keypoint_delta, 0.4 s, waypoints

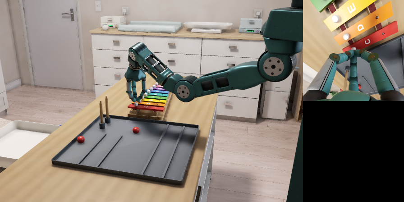R -74 494 1339, 0 100 0, 26 0 -97, 0, tips 0 -7 153, 8 4 153, -7 4 154. Base. Camera 1366, 0 35 93, 100 0 0

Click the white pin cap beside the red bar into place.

R501508500t500506497i496497498m507496496
